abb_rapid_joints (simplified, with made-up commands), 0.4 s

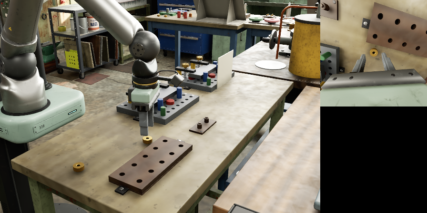R joints 13 30 19 102 -12 51 -9, 553 16 51, -1 0 -100, 34 -94 0, 45. Torso joints 462. Base. Camera 1055 -666 483, -51 76 -40, 83 55 -2
MoveAbsJ [12.9,29.8,19.0,101.7,-11.8,50.8,-8.5], v10, fine, tool0;
g_MoveTo 45.0;
Set_torso [461.9];
Set_base [0.0,0.0,0.0];

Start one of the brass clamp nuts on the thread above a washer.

MoveAbsJ [12.7,30.2,18.7,102.0,-12.2,49.9,-8.2], v20, fine, tool0;
Set_base [0.1,0.1,0.0];
